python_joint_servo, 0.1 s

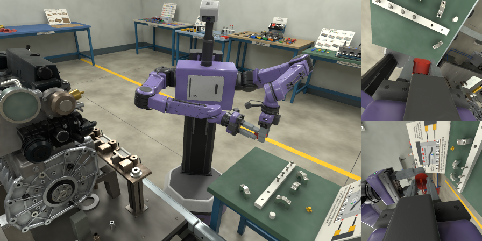R joints 90 15 81 106 -9 36 -7, 483 213 271, 50 85 -16, -8 -13 -99, 26. L joints 139 46 47 101 91 97 -109, 499 245 267, 0 0 -100, 87 -50 0, 41. Torso joints 667. Base. Camera 1385 -78 823, -87 -4 -49, -6 100 3
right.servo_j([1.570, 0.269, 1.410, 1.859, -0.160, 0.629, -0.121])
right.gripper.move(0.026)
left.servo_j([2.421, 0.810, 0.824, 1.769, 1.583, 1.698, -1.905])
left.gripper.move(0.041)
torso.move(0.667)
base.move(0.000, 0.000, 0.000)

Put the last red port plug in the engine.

right.gripper.move(0.000)
left.gripper.move(0.031)
